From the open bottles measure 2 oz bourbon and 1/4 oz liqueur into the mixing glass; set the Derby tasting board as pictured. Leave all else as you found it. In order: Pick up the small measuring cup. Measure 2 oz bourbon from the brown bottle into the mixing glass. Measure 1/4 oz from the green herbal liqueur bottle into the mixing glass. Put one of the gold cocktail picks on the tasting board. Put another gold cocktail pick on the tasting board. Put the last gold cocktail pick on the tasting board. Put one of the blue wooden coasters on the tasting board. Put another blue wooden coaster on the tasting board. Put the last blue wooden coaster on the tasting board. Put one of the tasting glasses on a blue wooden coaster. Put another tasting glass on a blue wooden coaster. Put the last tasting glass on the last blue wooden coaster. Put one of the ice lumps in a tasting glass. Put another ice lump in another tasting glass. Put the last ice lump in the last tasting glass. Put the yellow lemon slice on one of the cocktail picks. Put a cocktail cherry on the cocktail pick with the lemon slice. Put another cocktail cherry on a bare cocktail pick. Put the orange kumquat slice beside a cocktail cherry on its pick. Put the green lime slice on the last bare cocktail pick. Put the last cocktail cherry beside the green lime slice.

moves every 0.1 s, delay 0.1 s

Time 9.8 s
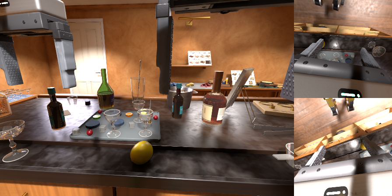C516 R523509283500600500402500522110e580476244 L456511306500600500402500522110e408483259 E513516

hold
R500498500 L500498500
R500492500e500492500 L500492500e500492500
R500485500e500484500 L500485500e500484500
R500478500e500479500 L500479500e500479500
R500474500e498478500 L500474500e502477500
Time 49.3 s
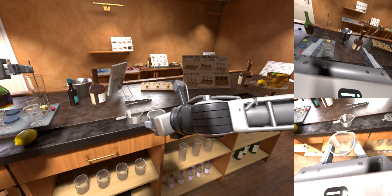C524 R510562342457553573586499551053e603520287 L401520343472521594596500529110e375530238 E500524

L501500500 B554496431
B557496427
B560496424
R501500500 B563496421
B564495418
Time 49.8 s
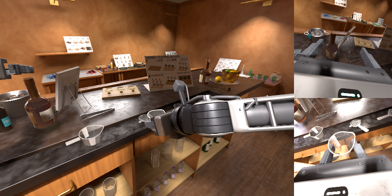C524 R510562342457553573586500551053e603520287 L402520343472521594596500529110e375530238 E500524

B566495416
L502499500 B567495415
B568495414
B568494413
B568494413
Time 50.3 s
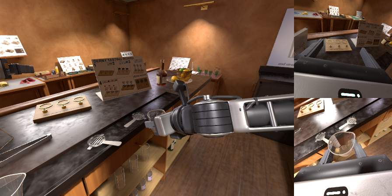C524 R510563342457553573586499551053e603520287 L402520343472521594596500529110e375530238 E500524

B568495414
B567495415
B566495416
B564495418
B563495420
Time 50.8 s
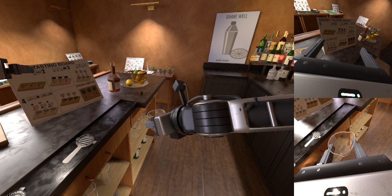C524 R510563342457554573586499551053e603520287 L402520343472521594596500529110e375530238 E500524

B561496423
B558496426
B555497430
B552497434
B548497439
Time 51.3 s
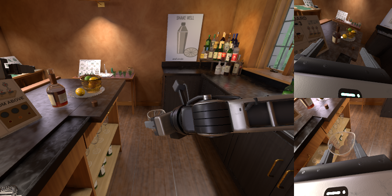C524 R510563342457554573586500551053e603520287 L402520343472521594596500529110e375530237 E500524

L500500499 B544497444
L500499498 B540498448
B537499453
B532499459
R499500500 L499500499 B527499466
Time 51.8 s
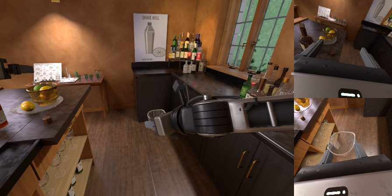C524 R510563342457553573586500551053e602520287 L402520343472521594596500529110e375530237 E500524

B522499472
B518500478
B513500484
R499500499 L499500499 B507500491
R499499499
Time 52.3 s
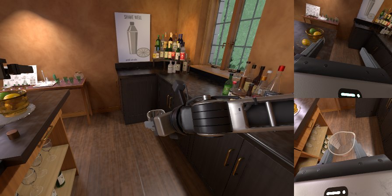C524 R509563342457554573586500551053e602520287 L401520343472521594596500529110e375530237 E500524

hold
hold
hold
hold
hold
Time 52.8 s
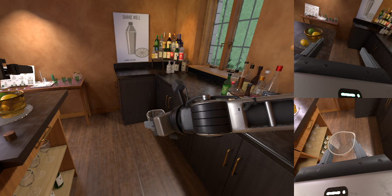C524 R509562342457553573586500551053e602520288 L401520343472521594596500529110e375531237 E500524

L489506497500498500500
L477513495500495500500
L465520492500493500500
L458524491500492500500
L455526490500492500500
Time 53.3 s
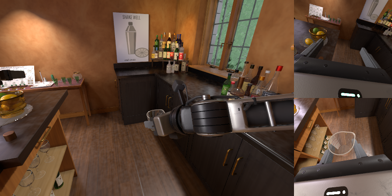C524 R509562342457553573586500551053e602520288 L393525341466521592594500534110e374536233 E500524

L455526490500491500500
L454525489500491500500e503524482
L454525489500491500500e504523484
L455525489500491500500
L455527489500491500500
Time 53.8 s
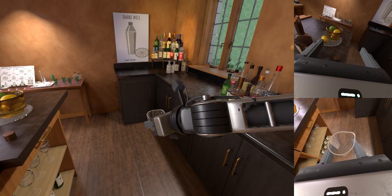C524 R509563342457553573586500551053e602520288 L368539335452521585587499549110e375550223 E500524

L455526489500491500500
L455526489500491500500
L456525489500491500500
L456525489500491500500
L455525489500491500500
